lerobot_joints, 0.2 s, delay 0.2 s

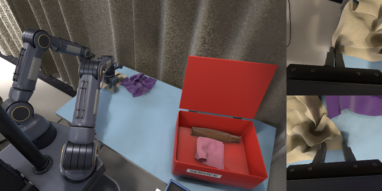R joints -36 72 -16 56 -2 63 40, 561 83 15, 0 0 -100, -16 -99 0, 40. L joints -8 47 -21 82 -6 51 5, 548 267 23, 0 0 -100, 15 -99 0, 2. Torso joints 515. Base. Camera -75 -577 868, 59 38 -72, 54 -84 0
{"right_j1.pos": -36.1, "right_j2.pos": 71.5, "right_j3.pos": -16.1, "right_j4.pos": 56.3, "right_j5.pos": -2.4, "right_j6.pos": 62.7, "right_j7.pos": 40.2, "right_grip.pos": 36, "left_j1.pos": -7.5, "left_j2.pos": 46.8, "left_j3.pos": -21.4, "left_j4.pos": 82.0, "left_j5.pos": -6.0, "left_j6.pos": 50.8, "left_j7.pos": 5.0, "left_grip.pos": 2, "t1.pos": 515.1, "forward.pos": 0.0, "left.pos": 0.0, "turn_left.pos": 0.0}

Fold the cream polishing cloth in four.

{"right_j1.pos": -35.8, "right_j2.pos": 71.9, "right_j3.pos": -16.0, "right_j4.pos": 56.5, "right_j5.pos": -2.4, "right_j6.pos": 62.3, "right_j7.pos": 40.1, "right_grip.pos": 36, "left_j1.pos": -7.5, "left_j2.pos": 46.9, "left_j3.pos": -21.3, "left_j4.pos": 81.9, "left_j5.pos": -6.0, "left_j6.pos": 50.9, "left_j7.pos": 4.9, "left_grip.pos": 0, "t1.pos": 514.8, "forward.pos": 0.0, "left.pos": 0.0, "turn_left.pos": 0.0}
